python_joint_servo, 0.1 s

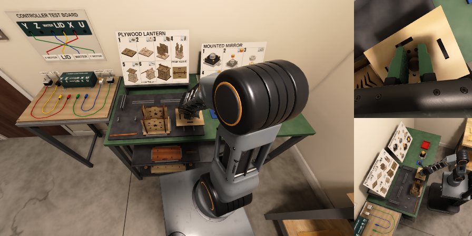R joints -6 8 136 -54 19 84, 447 -7 116, 43 -22 -87, -47 -88 -1, 18. Torso joints 520. Camera 12 152 679, 59 -12 -80, -20 -98 0
arm.servo_j([-0.113, 0.134, 2.368, -0.945, 0.340, 1.458])
arm.gripper.move(0.018)
torso.move(0.520)

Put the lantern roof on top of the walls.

arm.servo_j([-0.116, 0.018, 2.326, -0.669, 0.453, 1.162])
arm.gripper.move(0.000)
